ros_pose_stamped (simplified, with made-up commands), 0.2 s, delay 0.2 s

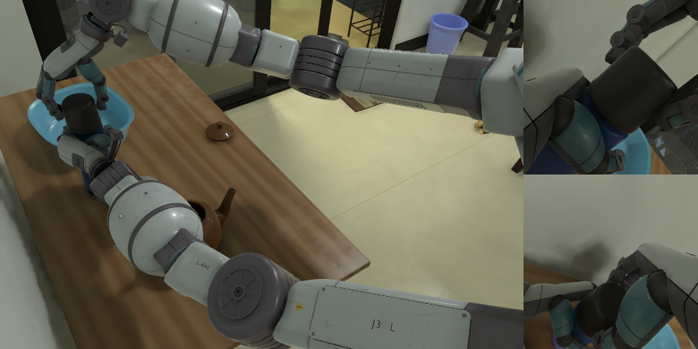R 995 -309 948, 0 0 -100, 86 50 0, 67, tips 21 13 153, 34 102 155, 9 100 155. L 1006 -348 850, 20 -95 -24, -98 -20 -1, 27, tips 22 -23 152, 29 -77 152, 6 -63 153. Camera 454 429 1549, 12 -71 -69, -98 -20 4
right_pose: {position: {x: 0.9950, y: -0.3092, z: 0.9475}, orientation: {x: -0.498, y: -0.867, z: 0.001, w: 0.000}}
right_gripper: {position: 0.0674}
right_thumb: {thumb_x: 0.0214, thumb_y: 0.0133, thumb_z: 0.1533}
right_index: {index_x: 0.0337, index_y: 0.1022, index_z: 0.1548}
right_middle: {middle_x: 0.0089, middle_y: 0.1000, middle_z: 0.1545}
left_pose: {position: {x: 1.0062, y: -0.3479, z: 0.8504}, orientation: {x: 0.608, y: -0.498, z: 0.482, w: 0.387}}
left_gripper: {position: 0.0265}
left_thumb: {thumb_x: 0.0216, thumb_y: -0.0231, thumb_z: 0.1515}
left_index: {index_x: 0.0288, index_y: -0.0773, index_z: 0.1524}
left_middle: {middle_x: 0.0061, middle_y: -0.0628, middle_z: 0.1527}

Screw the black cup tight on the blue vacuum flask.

right_pose: {position: {x: 0.9951, y: -0.3088, z: 0.9461}, orientation: {x: -0.681, y: -0.732, z: 0.001, w: 0.003}}
right_gripper: {position: 0.0499}
right_thumb: {thumb_x: 0.0230, thumb_y: 0.0420, thumb_z: 0.1492}
right_index: {index_x: 0.0329, index_y: 0.0862, index_z: 0.1525}
right_middle: {middle_x: 0.0081, middle_y: 0.0834, middle_z: 0.1512}
left_pose: {position: {x: 1.0061, y: -0.3477, z: 0.8482}, orientation: {x: 0.609, y: -0.499, z: 0.479, w: 0.388}}
left_gripper: {position: 0.0120}
left_thumb: {thumb_x: 0.0226, thumb_y: -0.0456, thumb_z: 0.1485}
left_index: {index_x: 0.0297, index_y: -0.0680, index_z: 0.1501}
left_middle: {middle_x: 0.0070, middle_y: -0.0531, middle_z: 0.1479}
